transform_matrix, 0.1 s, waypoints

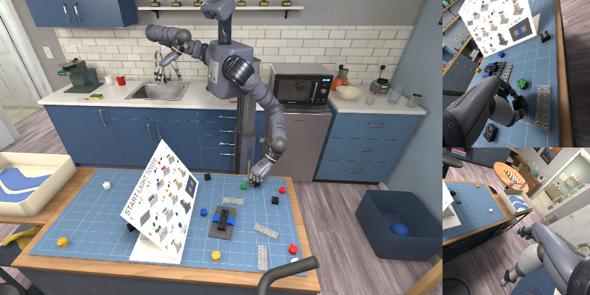R 373 10 447, 0 0 -100, 100 0 0, 96, tips 15 -12 123, 21 106 124, 4 106 125, -13 107 122, -28 104 102. L 114 508 46, 0 0 -100, -99 -12 0, 13, tips 15 -27 124, 15 -66 125, 7 -44 64, -10 -41 57, -22 -41 52. Base. Camera 599 1169 819, -33 -75 -57, -91 41 -1
right matrix: 0.000 1.000 0.000 0.373 1.000 0.000 0.001 0.010 0.001 0.000 -1.000 0.447; gripper: 0.096; thumb: 0.015 -0.012 0.123; index: 0.021 0.106 0.124; middle: 0.004 0.106 0.125; ring: -0.013 0.107 0.122; little: -0.028 0.104 0.102
left matrix: 0.123 -0.992 -0.002 0.114 -0.992 -0.123 0.000 0.508 0.000 0.002 -1.000 0.046; gripper: 0.013; thumb: 0.015 -0.027 0.124; index: 0.015 -0.066 0.125; middle: 0.007 -0.044 0.064; ring: -0.010 -0.041 0.057; little: -0.022 -0.041 0.052
base: 0.000 0.000 0.000

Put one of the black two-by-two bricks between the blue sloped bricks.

left matrix: -0.001 -1.000 -0.001 0.153 -1.000 0.001 0.002 0.529 -0.002 0.001 -1.000 0.068; gripper: 0.000; thumb: 0.019 -0.064 0.108; index: 0.022 -0.029 0.107; middle: 0.007 -0.045 0.063; ring: -0.010 -0.041 0.058; little: -0.021 -0.041 0.051
